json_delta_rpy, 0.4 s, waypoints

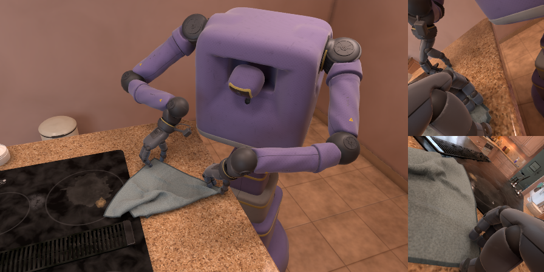R 414 -229 15, 0 0 -100, 82 -57 0, 30, tips 17 17 106, 26 63 106, 7 63 106. L 434 12 15, 0 0 -100, 34 94 0, 30, tips 17 -17 105, 26 -63 106, 7 -63 106. Camera 1125 265 732, -74 -33 -58, -43 90 3

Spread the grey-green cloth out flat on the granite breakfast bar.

{"right": {"position": {"x": -1.3, "y": 0.4, "z": -2.3}, "rotation": {"roll": -0.1, "pitch": 0.2, "yaw": 0.1}, "grip": 0.23, "thumb": {"thumb_x": 0.0, "thumb_y": 6.5, "thumb_z": -1.0}, "index": {"index_x": 0.0, "index_y": -5.0, "index_z": 0.0}, "middle": {"middle_x": 0.0, "middle_y": -5.0, "middle_z": 0.0}}, "left": {"position": {"x": -0.4, "y": -0.6, "z": -2.8}, "rotation": {"roll": 0.3, "pitch": 0.0, "yaw": 0.0}, "grip": 0.24, "thumb": {"thumb_x": 0.0, "thumb_y": -5.0, "thumb_z": 0.0}, "index": {"index_x": 0.0, "index_y": 5.0, "index_z": 0.1}, "middle": {"middle_x": 0.0, "middle_y": 5.0, "middle_z": 0.1}}}
